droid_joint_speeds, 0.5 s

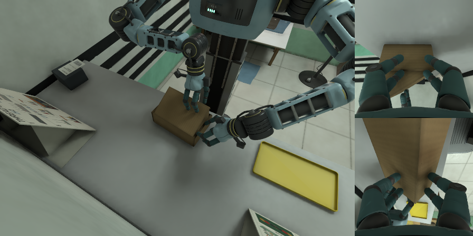R joints 66 23 -85 115 57 -83 -86, 380 34 130, 19 21 -96, -98 10 -17, 52, tips 19 -33 131, 19 35 131, -19 31 131, -19 -31 131. L joints 73 51 -100 95 -64 48 19, 448 112 77, -7 -62 -78, 99 -12 1, 39, tips 19 28 131, 19 -28 131, -19 -29 130, -19 29 131. Torso joints 792. Base. Camera 793 178 653, -50 -28 -82, -48 88 -1

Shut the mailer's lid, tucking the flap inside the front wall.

[0.02, -0.01, 0.07, -0.07, 0.12, -0.01, -0.05, 0.66, 0.000, -0.001, 0.002, 0.000, -0.005, 0.000, 0.000, 0.003, 0.000, 0.000, -0.003, 0.000, 0.00, 0.00, 0.00, 0.00, 0.00, 0.00, 0.00, 0.64, 0.000, 0.000, 0.000, 0.000, 0.000, 0.000, 0.000, 0.002, 0.000, 0.000, -0.002, 0.001, 0.000, 0.000, 0.000, 0.000]
